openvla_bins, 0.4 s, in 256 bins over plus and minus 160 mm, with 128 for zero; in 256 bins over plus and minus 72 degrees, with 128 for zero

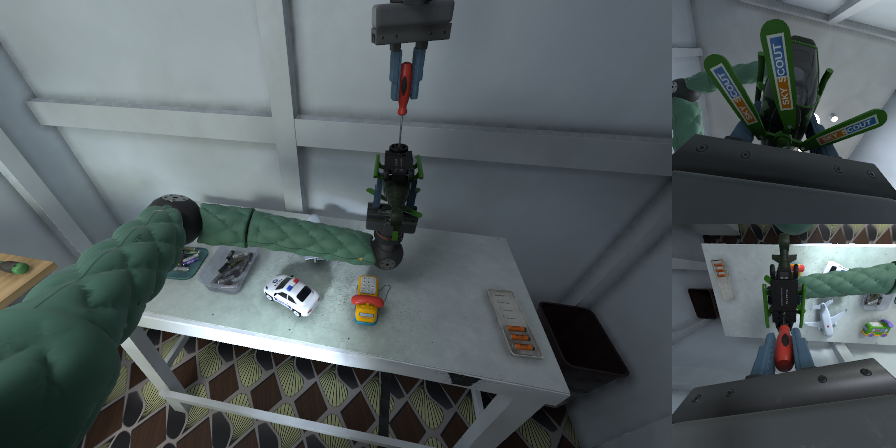R 119 -229 471, 6 78 63, -100 9 -1, 22. L 125 -88 560, -1 -77 -63, -99 -9 12, 57. Base. Head 9 39. Camera 684, 0 -77 -64

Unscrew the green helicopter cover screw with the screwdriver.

129 127 129 122 58 73 1 128 128 128 128 128 128 109 128 128 128 128 128
